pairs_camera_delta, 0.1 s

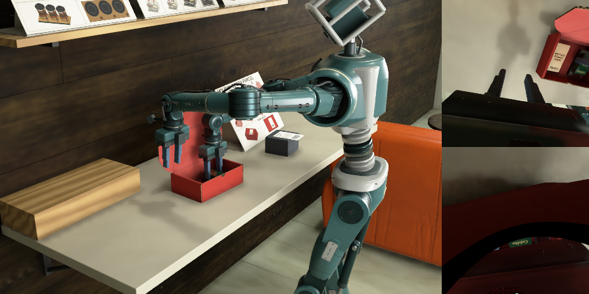R -28 100 2035, 2 94 34, 65 -27 71, 54. L -161 48 1757, -6 91 40, 66 -27 71, 40. Base. Camera 830, -1 -94 -34

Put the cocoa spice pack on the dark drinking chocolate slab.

R: position x=+0 y=+1 z=+0 rotation rx=-0.1 ry=+0.0 rz=+0.0 grip=+9 | L: position x=+0 y=+0 z=+0 | base forward=+0 left=+0 turn_left=+0.0
